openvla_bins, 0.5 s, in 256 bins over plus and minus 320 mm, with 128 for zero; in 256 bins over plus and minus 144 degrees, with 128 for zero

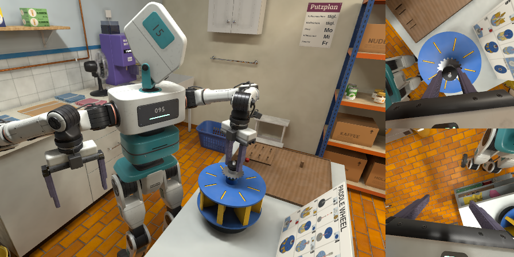R -351 205 717, -3 90 44, 80 -24 54, 128. L 158 141 879, -3 90 43, 61 36 -71, 47. Base. Camera 768, 3 -90 -44

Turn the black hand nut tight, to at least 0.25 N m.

128 128 128 128 128 128 255 128 128 128 126 178 152 73 128 128 128
